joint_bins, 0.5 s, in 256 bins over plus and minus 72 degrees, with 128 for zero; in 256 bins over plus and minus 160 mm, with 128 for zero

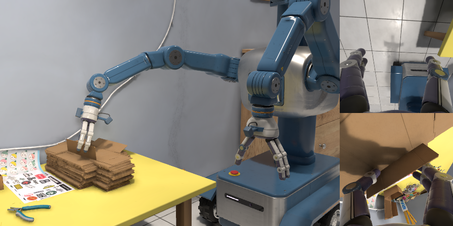R joints 108 14 37 14 -47 -88, 790 -335 102, 43 15 -89, 33 89 30, 72, tips 0 -45 146, 12 45 147, -12 44 147. L joints 142 0 99 0 -42 90, 543 226 112, 0 0 -100, 0 -100 0, 126, tips 0 75 145, 12 -74 147, -12 -74 147. Torso joints 223. Camera 1378 741 462, -67 -71 -20, -73 69 -1

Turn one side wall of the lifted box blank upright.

138 124 131 108 121 158 157 128 131 128 128 128 128 128 128 128 128 128 128 128 128 128 255 128 128 128 128 128 128 128 128 128 128
